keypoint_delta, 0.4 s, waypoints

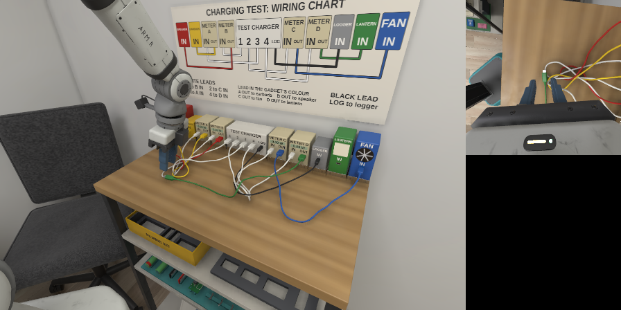R -194 336 559, -24 97 9, 32 0 95, 30. Base. Camera 398, -2 50 87, 100 5 0

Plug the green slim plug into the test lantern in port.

R555503482498499504504499502 B500500500
